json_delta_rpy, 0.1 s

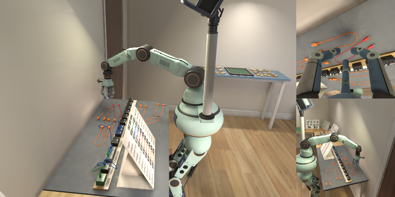R 624 -220 122, 0 8 -100, -79 -61 -4, 32, tips 0 -24 147, 21 12 147, -21 13 147. Base. Camera 201 1372 843, 6 -91 -41, -100 -8 4

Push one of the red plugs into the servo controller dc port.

{"arm": {"position": {"x": -1.6, "y": -20.9, "z": -13.5}, "rotation": {"roll": -1.5, "pitch": -0.1, "yaw": 2.1}}}
